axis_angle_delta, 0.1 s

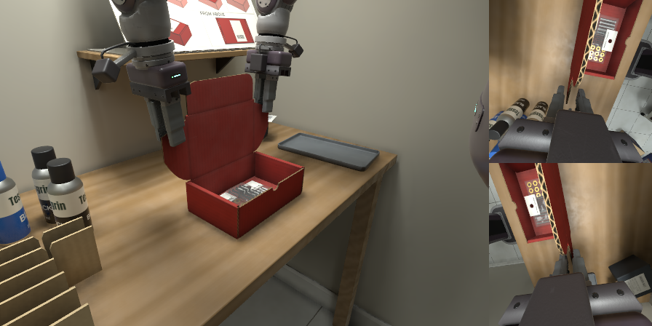R 562 -109 175, -2 13 -99, 100 1 -1, 13. L 556 159 171, 0 -14 -99, -100 -2 1, 25. Base. Camera 129 446 347, 60 -68 -41, -75 -67 2

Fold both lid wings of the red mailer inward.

right position: -0.3 0.0 -0.2; rotation: 0.03 -0.12 -0.99 5.0; gripper: 0.9
left position: -0.3 0.0 -0.2; rotation: -0.06 -0.08 1.00 4.5; gripper: 0.8
base: 0.0 0.0 0.0
